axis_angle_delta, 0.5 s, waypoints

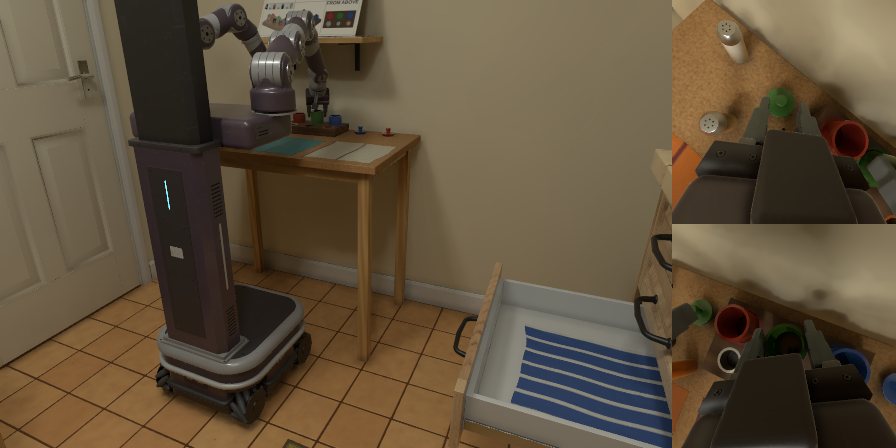R 683 10 853, 53 34 -78, 53 -85 -1, 56. L 644 188 847, 56 32 -76, 50 -87 1, 40. Base. Camera -1068 -939 1167, 83 41 -38, 44 -90 -2

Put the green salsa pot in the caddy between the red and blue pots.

right position: -0.1 0.1 -1.2; gripper: 5.0
left position: 0.0 0.0 0.0
base: 0.0 0.0 0.0
